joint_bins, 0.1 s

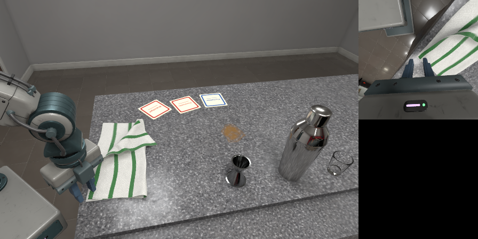R joints -40 -1 11 129 0 51 -127, 268 258 40, 1 1 -100, 3 100 1, 25. Torso joints 570. Camera 618 110 518, -41 66 -63, 83 55 3

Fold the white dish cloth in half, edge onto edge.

128 126 128 124 128 134 128 57 128
